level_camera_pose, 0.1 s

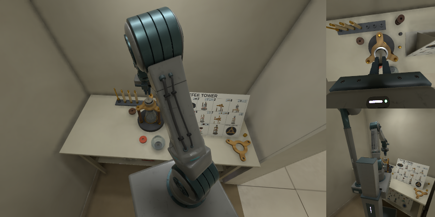R -90 564 564, 1 99 13, 100 1 -9, 9. Base. Head -19 52. Camera 861, 0 79 62, 100 0 0
R478641391501599513600501491009 B500500500 E500500

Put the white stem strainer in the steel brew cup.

R478642391501599513600500491000
